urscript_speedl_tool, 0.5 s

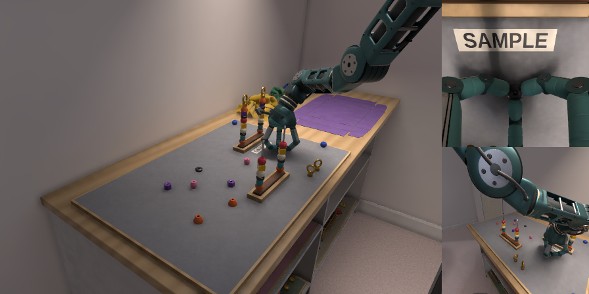R 212 491 986, 0 100 0, 92 0 40, 18, tips 0 -18 136, 15 9 136, -15 9 136. Base. Camera 510, 1 44 90, 100 -2 0

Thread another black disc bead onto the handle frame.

speedl(in_tool([-0.082, -0.051, -0.163, 0.00, 0.00, 0.11]), a=5)
rq_move(249)
set_thumb([0.000, 0.000, 0.000])
set_index([0.000, 0.000, 0.000])
set_middle([0.000, 0.000, 0.000])
set_base([0.000, 0.000, 0.000])
